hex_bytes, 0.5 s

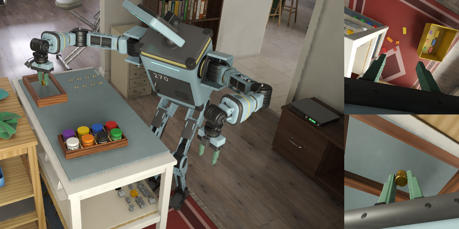R -602 959 1745, 1 100 0, -94 1 33, 23. L 239 955 1204, 0 100 1, 68 1 -73, 62. Base. Camera 1072, 5 53 84, 100 -9 0

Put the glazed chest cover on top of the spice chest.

A7F3A36687F480043AFF98008008008008008006F0800800800
